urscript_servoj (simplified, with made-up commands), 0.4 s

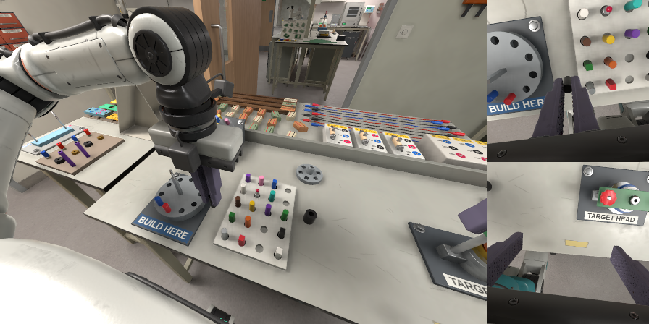R joints 128 59 -89 114 -57 111 -118, 334 -262 203, 0 0 -100, 0 -100 0, 128. L joints 106 48 -80 130 113 -99 87, 308 165 97, 0 -1 -100, 5 -100 1, 11. Torso joints 308. Base. Head 21 43. Camera 147 30 383, 68 27 -68, 36 -93 0
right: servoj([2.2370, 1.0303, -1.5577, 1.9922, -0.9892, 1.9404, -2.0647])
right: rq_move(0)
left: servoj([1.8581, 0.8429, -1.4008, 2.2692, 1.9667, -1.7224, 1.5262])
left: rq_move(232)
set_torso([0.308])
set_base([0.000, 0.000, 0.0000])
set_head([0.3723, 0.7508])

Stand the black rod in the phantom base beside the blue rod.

right: servoj([2.2371, 1.0294, -1.5580, 1.9921, -0.9898, 1.9411, -2.0643])
left: servoj([1.8269, 1.1825, -1.3508, 2.3327, 1.9668, -1.8228, 1.2638])
left: rq_move(242)
set_base([0.000, 0.000, 0.0001])
